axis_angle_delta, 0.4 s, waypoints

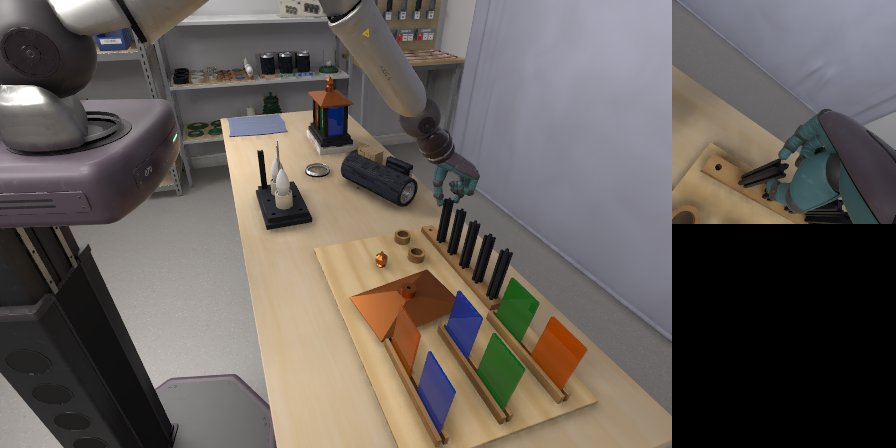R 687 226 146, 0 0 -100, 97 23 0, 14, tips 15 26 125, 15 67 126, 6 43 74, -10 40 66, -21 39 59. Base. Camera 367 -487 578, 7 82 -56, 100 -8 1

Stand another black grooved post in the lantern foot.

position: 0.0 0.0 -1.5; rotation: -0.68 0.73 -0.01 0.1; gripper: 1.4; thumb: 0.0 0.0 0.0; index: 0.0 0.0 0.0; middle: 0.0 0.0 0.0; ring: 0.0 0.0 0.0; little: 0.1 0.0 -0.1
base: 0.0 0.0 0.0
